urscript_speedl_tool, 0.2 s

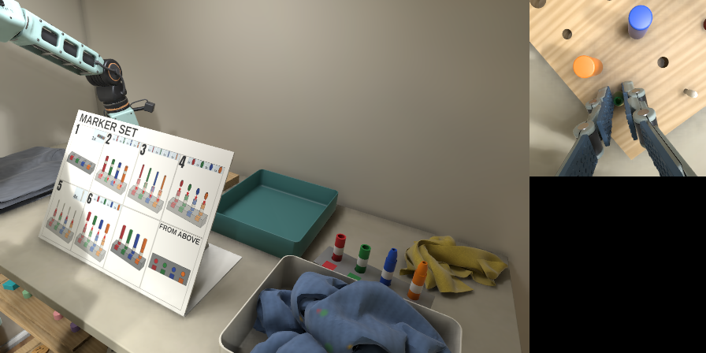R -347 443 942, 20 97 13, 54 0 -84, 14. Base. Camera 494, 3 44 90, 100 -6 0

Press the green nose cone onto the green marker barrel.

speedl(in_tool([0.014, 0.000, -0.055, 0.00, 0.00, 0.00]), a=5)
rq_move(239)
set_base([0.000, 0.000, 0.00])
